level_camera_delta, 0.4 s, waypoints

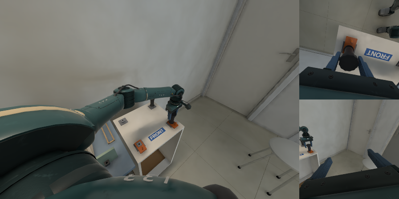R 474 267 -136, 33 12 94, 89 -38 -26, 110. L 159 528 469, 1 100 -1, -78 0 -63, 53. Base. Head 33 39. Camera 1333, 0 63 78, 100 0 0

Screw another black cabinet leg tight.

L500500500500501500484 B500500500
